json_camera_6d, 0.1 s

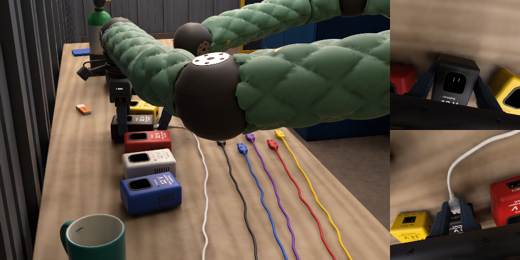R -76 -15 1176, -34 87 35, 5 39 -92, 18. L -169 -14 1173, 0 92 39, -4 -39 92, 64. Camera 479, 0 -92 -39
{"right": {"position": [-0.076, -0.015, 1.176], "rotation": [0.939, 0.296, 0.173, 0.046, 0.392, -0.919], "gripper": 0.018}, "left": {"position": [-0.169, -0.014, 1.173], "rotation": [-0.999, 0.014, -0.038, -0.040, -0.389, 0.920], "gripper": 0.064}}

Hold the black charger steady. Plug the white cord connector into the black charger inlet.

{"right": {"position": [-0.082, -0.015, 1.176], "rotation": [0.935, 0.306, 0.178, 0.047, 0.392, -0.919], "gripper": 0.000}, "left": {"position": [-0.164, -0.014, 1.173], "rotation": [-0.999, 0.027, -0.032, -0.040, -0.390, 0.920], "gripper": 0.055}}
